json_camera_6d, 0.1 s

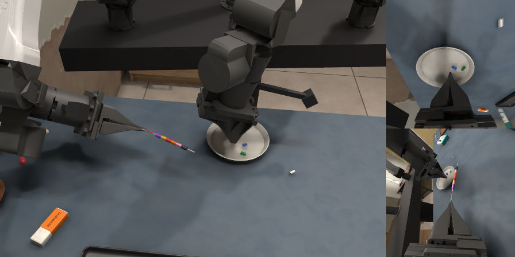R -93 -1 651, 85 23 48, -28 96 3, 0. L 79 19 707, -30 71 64, 11 69 -72, 0. Camera 525, 1 -72 -70
{"right": {"position": [-0.093, -0.001, 0.651], "rotation": [0.452, 0.158, -0.878, -0.277, 0.960, 0.030], "gripper": 0.000}, "left": {"position": [0.079, 0.019, 0.707], "rotation": [0.948, 0.146, 0.283, 0.109, 0.688, -0.718], "gripper": 0.000}}

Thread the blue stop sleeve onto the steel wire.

{"right": {"position": [-0.093, -0.001, 0.651], "rotation": [0.452, 0.156, -0.878, -0.276, 0.961, 0.029], "gripper": 0.000}, "left": {"position": [0.079, 0.019, 0.707], "rotation": [0.948, 0.144, 0.282, 0.109, 0.689, -0.716], "gripper": 0.000}}
